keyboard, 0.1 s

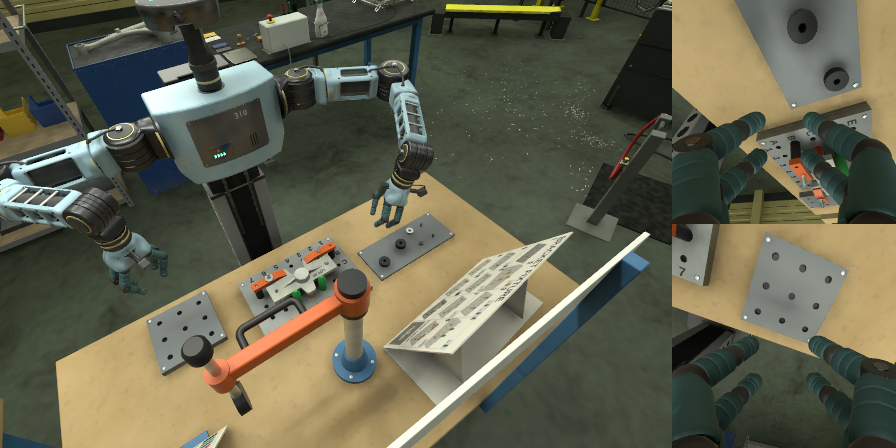R -472 646 434, 0 100 0, -57 0 -82, 40, tips 19 -28 131, 19 28 131, -19 28 131, -19 -28 130. L 94 726 672, -35 94 -6, 17 0 -99, 30, tips 19 23 131, 19 -23 131, -19 -23 131, -19 23 131. Base. Camera 862, -4 74 67, 100 5 0

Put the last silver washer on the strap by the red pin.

L> d18 f12 w9
